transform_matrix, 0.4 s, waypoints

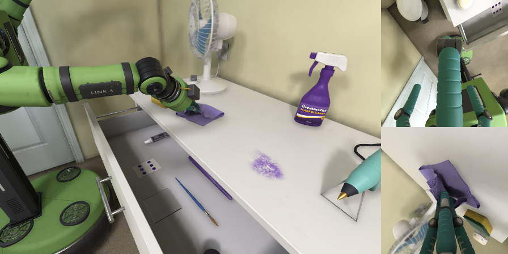R 566 -519 253, 74 26 -62, -62 -9 -78, 4. L 451 -30 562, 0 0 -100, 0 -100 0, 102. Camera 239 -963 515, 49 70 -52, 83 -56 3
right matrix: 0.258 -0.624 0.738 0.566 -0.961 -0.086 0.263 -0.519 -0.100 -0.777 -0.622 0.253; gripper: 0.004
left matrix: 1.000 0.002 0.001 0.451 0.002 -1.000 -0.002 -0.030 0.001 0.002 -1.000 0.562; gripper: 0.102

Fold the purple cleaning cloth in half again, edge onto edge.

right matrix: 0.258 -0.580 0.773 0.554 -0.950 -0.008 0.311 -0.523 -0.174 -0.815 -0.553 0.231; gripper: 0.000
left matrix: 1.000 0.002 0.001 0.452 0.002 -1.000 -0.002 -0.030 0.001 0.002 -1.000 0.561
